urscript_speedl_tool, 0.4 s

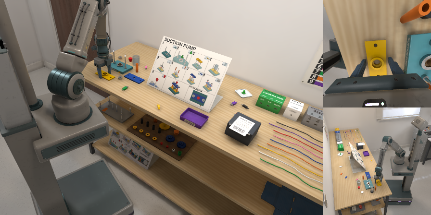R -303 739 1246, 0 100 0, 59 0 81, 65. Base. Camera 751, 4 62 79, 100 -7 0

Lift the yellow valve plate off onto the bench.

speedl(in_tool([-0.003, 0.011, -0.075, 0.03, 0.00, 0.00]), a=5)
rq_move(103)
set_base([0.000, 0.000, 0.000])
